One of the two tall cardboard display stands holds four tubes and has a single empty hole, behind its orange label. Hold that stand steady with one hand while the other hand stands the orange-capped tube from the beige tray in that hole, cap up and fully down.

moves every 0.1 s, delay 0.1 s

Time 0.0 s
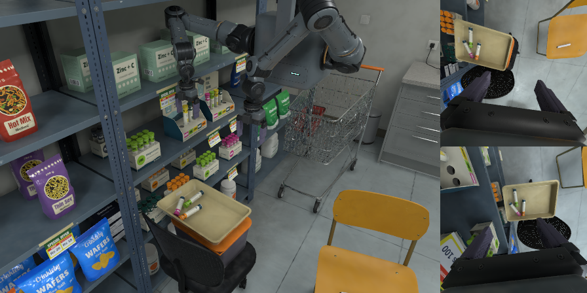C532 R466670595500600500581500442094e450573661 L535668533500600500581500442094e577541505

hold
B502502499
B506507496
B512514491
B518521487
B524527483
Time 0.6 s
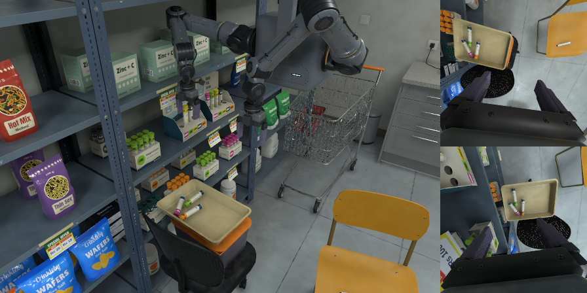C532 R468670591500600500580500440094e454573657 L535668527500600500580500440094e576541498

B529533479
B534538476
B538542473
B541545471
B543548469
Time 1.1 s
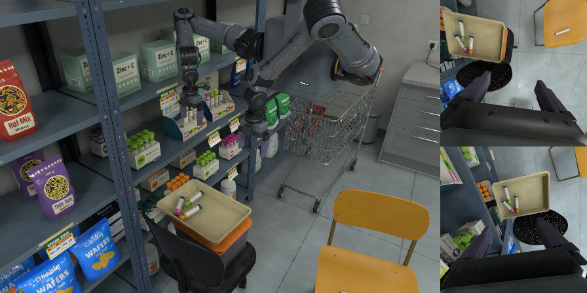C532 R473670576500600500575500433094e463573645 L535668506500600500575500434094e574541477

B545550468
B546551468
B546551468
B545549468
B544547469
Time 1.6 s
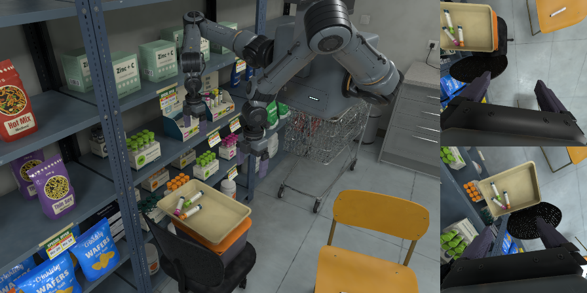C532 R478670552500600500566500425094e476573622 L531668476500600500566500425094e566541443

B541545472
B537541474
B532537477
B528532480
B523526483
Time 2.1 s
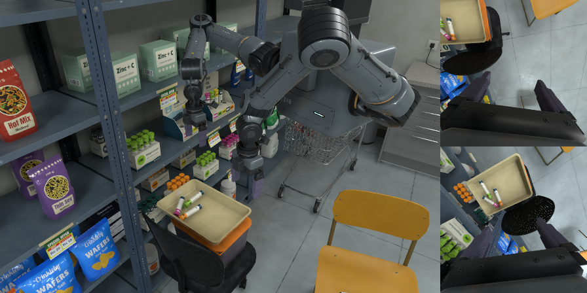C532 R479670533500600500558500418094e485573602 L524668452500600500558500419094e555541414

B518519487
B512513492
B505506496
hold
hold
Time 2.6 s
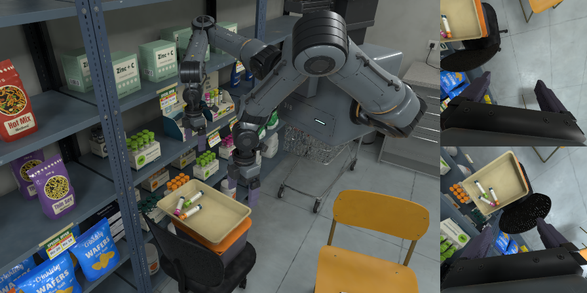C532 R479670526500600500555500416094e488573593 L521668444500600500555500417094e550541403

hold
hold
hold
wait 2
L500500503501499500500
L500501506502497500500
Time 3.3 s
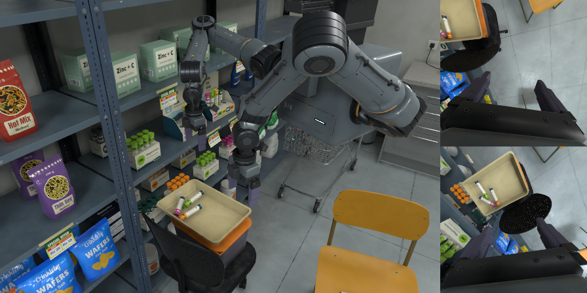C532 R479670527500600500555500416094e488573594 L522668444500600500555500417094e550541403

L500502509503495501500
L501502513504493501500e497508493
L501501517505490501500e497511491
L500501521506488501500e496513490
L500501523508487501500e496515489
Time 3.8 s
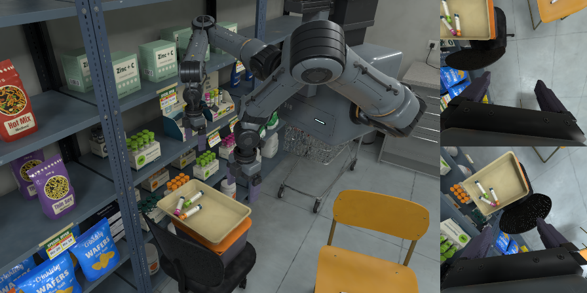C532 R479670527500600500555500416094e488573594 L522669451498600507566507425094e549545400

L500499525509485500500e496516487
L500498528510482500500e496519486
L499496530511479499500e496522485
L498494531513478498500e497524484
L497492532514476498500e498526483
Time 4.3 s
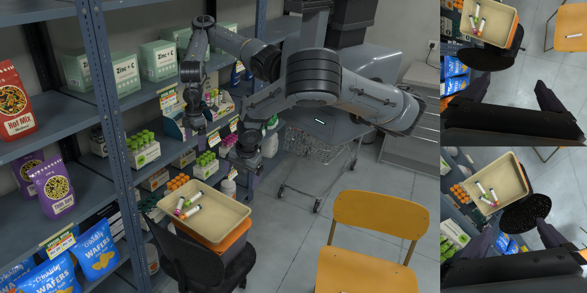C532 R479670527500600500555500416094e488573594 L521667468493596527589518458094e547557391

L496490532515474496500e498529483
L495487531516472494500e499531482
L493484528517470493500e501533482
L491481526519468492500e503536483
L489479523520467490500e505537482
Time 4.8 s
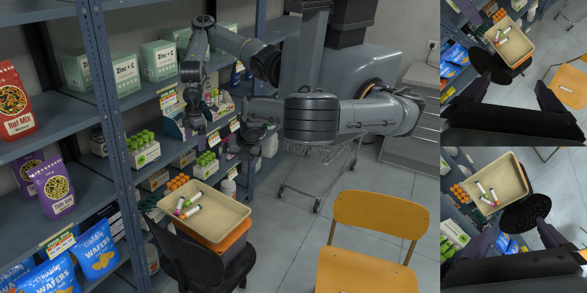C532 R479670527500600500555500416094e488573594 L518659484482586548598511517094e546574382

L486478518521465488500e507539483
L484477513522464487500e509540484
L482476508523464485500e511541485
L480477502525463483500e514541486
L478479496526463482500e516540488
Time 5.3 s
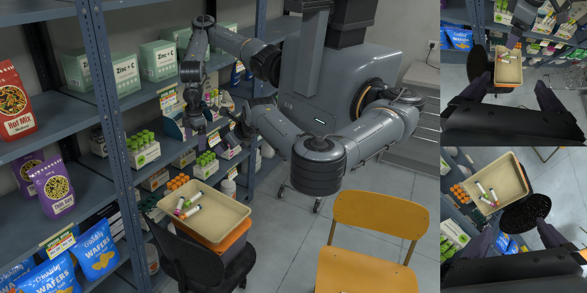C532 R479670527500600500555500416094e488573594 L509646490464569563562467571094e552596374

L478481489526463481500e518541489
L477483482527462481500e521540490
L477487476528462480500e523539493
L479490470528463480500e525539494
L480494465529463480500e527537495
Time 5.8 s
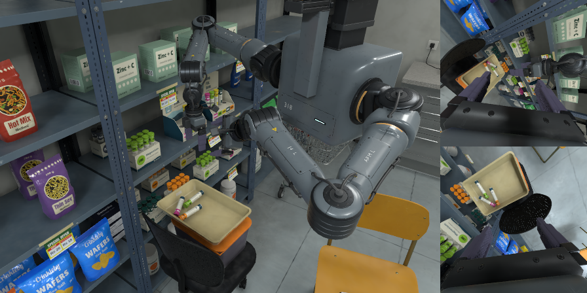C532 R480670527500600500555500416094e488573594 L498638481443555562495423564094e561613369

L482499461529463481500e529534496
L484503457529463482500e530531497
L487506454528464483500e530529498
L491510452528465484500e531527500
L495513450527466485500e532525501
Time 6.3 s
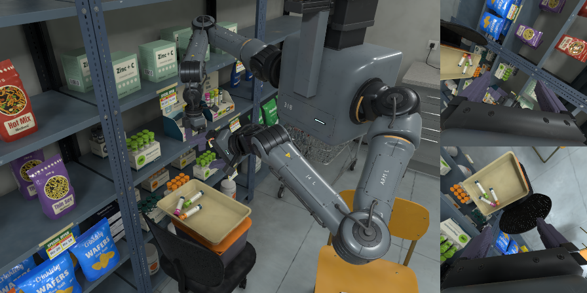C532 R479670527500600500555500416094e488573594 L489639458424549543443418494094e576631367

L499515450526467487500e532522501
L502517450525467488500e531519502
L505518451523468490500e530516503
L508519454521469491500e528515503
L511519456520471493500e528512504
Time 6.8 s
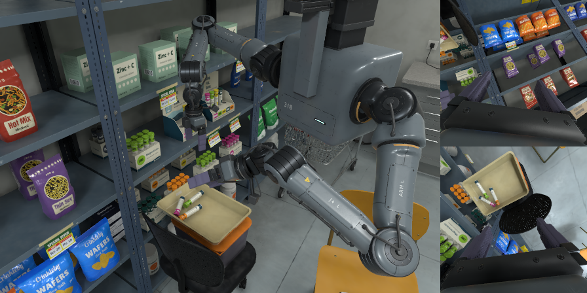C532 R479670527500600500555500416094e488573594 L490648430417553517453451426094e594643367

L513518458518473494500e527509502
L514518461516475495500e524507502
L515516465514476496500e522506503
L516515468512478497500e520505503
L515513471510480498500e518503503
